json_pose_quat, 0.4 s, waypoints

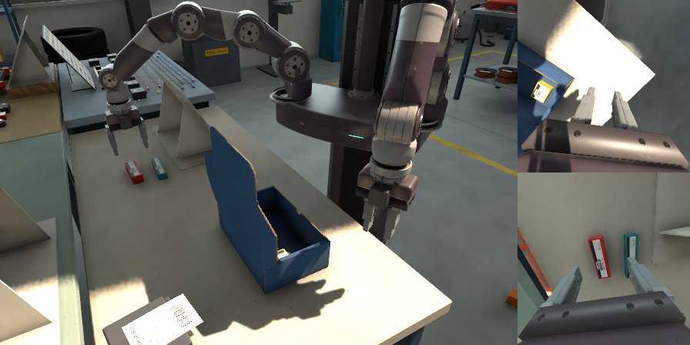R 418 -564 899, -1 2 -100, -90 43 1, 83. L 420 234 939, -1 0 -100, 0 100 0, 32. Base. Camera 996 377 1404, -68 -52 -52, -59 81 -3
{"right": {"position": [0.418, -0.564, 0.899], "rotation": [0.001, -0.532, 0.847, 0.009], "gripper": 0.083}, "left": {"position": [0.420, 0.234, 0.939], "rotation": [0.004, -0.001, -1.000, 0.002], "gripper": 0.032}, "base": [0.000, 0.000, 0.000]}

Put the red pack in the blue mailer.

{"right": {"position": [0.417, -0.568, 0.897], "rotation": [-0.001, -0.532, 0.847, 0.003]}, "left": {"rotation": [0.001, -0.001, -1.000, 0.002]}}
